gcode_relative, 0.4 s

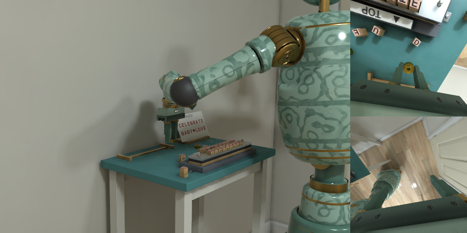R 339 -458 342, 0 0 -100, 0 -100 0, 110. L 451 344 83, 1 0 -100, -23 97 0, 26. Base. Camera -787 1314 438, 77 -62 -17, -62 -78 1

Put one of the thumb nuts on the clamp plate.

T2 G91 G1 X-74.9 Y-3.1 Z6.2 A-0.3 B0.0 C36.7 S0.5
